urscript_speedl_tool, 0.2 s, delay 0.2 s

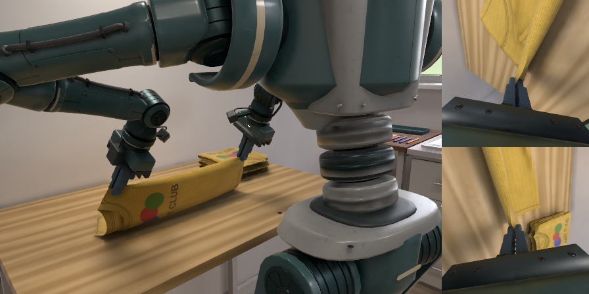R 57 259 973, -31 89 34, -59 -46 66, 4. L -239 262 726, -47 86 21, 59 48 -65, 4. Base. Camera 1186, -1 23 97, 100 2 0

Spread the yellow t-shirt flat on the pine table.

speedl(in_tool([0.003, -0.122, 0.036, 0.00, 0.00, 0.00]), a=5) # right
rq_move(244) # right
speedl(in_tool([0.008, 0.118, 0.034, 0.01, 0.01, -0.01]), a=5) # left
rq_move(244) # left
set_base([0.000, 0.000, 0.00])
